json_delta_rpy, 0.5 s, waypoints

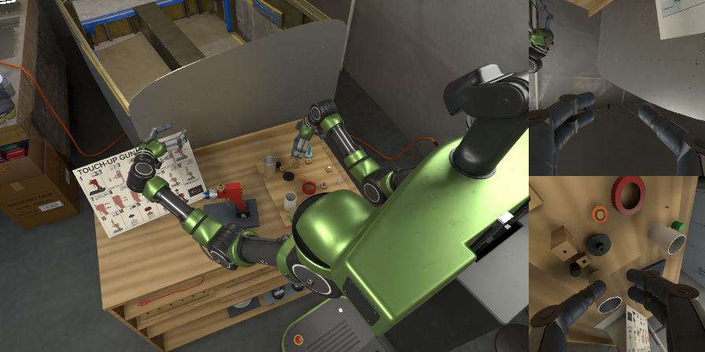R 637 -126 1027, -12 53 -84, -83 42 38, 24, tips 0 -21 146, 12 19 147, -12 20 147. L 792 284 1248, 42 -90 -11, 91 42 -4, 51, tips 0 34 145, 12 -33 146, -12 -34 146. Base. Camera -84 457 2066, 52 -32 -79, -53 -85 -1

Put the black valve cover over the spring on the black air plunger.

{"right": {"position": {"x": 58.8, "y": 10.9, "z": -31.3}, "rotation": {"roll": -25.8, "pitch": -6.5, "yaw": 26.7}, "thumb": {"thumb_x": 0.0, "thumb_y": -0.5, "thumb_z": 0.3}, "index": {"index_x": 0.0, "index_y": -0.2, "index_z": 0.0}, "middle": {"middle_x": 0.0, "middle_y": -0.4, "middle_z": -0.1}}, "left": {"position": {"x": 0.0, "y": 0.3, "z": -0.1}, "thumb": {"thumb_x": 0.0, "thumb_y": -0.4, "thumb_z": 0.1}, "index": {"index_x": 0.0, "index_y": -0.3, "index_z": 0.0}, "middle": {"middle_x": 0.0, "middle_y": 0.4, "middle_z": 0.1}}}
